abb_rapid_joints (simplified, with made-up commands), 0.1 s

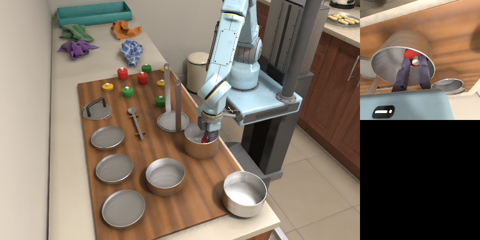R joints -47 36 0 105 -12 45 36, 404 367 922, 0 0 -100, 0 100 0, 21. Torso joints 527. Base. Camera 730 971 1544, -27 -74 -62, -94 34 0
MoveAbsJ [-46.6,36.1,0.4,105.3,-12.0,44.8,35.6], v10, fine, tool0;
g_MoveTo 20.6;
Set_torso [526.5];
Set_base [0.0,0.0,0.0];

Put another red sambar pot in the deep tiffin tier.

MoveAbsJ [-46.7,34.9,0.4,104.7,-12.6,46.8,35.1], v50, fine, tool0;
